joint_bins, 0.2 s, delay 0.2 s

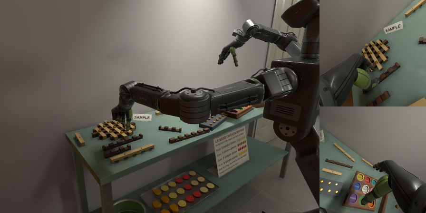R joints 117 36 -84 109 -98 93 -108, 463 -103 328, 1 0 -100, 100 0 1, 96, tips 15 -12 123, 21 106 124, 4 106 125, -13 107 122, -28 104 102. L joints 56 77 -54 72 92 -54 -17, 510 558 86, 0 0 -100, -99 11 0, 16, tips 15 -25 124, 15 -69 125, 6 -44 74, -10 -40 66, -21 -39 59. Torso joints 414. Base. Camera -297 968 484, 76 -57 -32, -60 -80 0

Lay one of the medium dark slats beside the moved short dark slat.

128 128 128 128 128 128 128 255 128 128 128 128 128 128 128 128 128 128 128 128 128 128 128 127 126 127 123 125 130 131 44 128 128 128 128 128 128 128 128 128 128 128 128 128 128 128 128 128 128 128
